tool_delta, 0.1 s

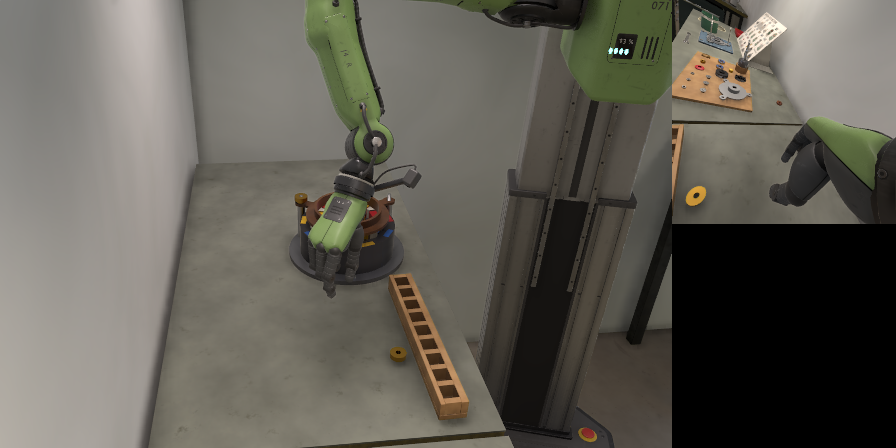R 18 581 813, 3 100 -3, -57 -1 -82, 21, tips 15 21 125, 15 72 126, 6 43 74, -10 40 66. Base. Camera 725, 1 50 86, 100 -2 0

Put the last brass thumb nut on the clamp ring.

R500499499500500500501t500500500i500500500m500500500r500500500 B503500544
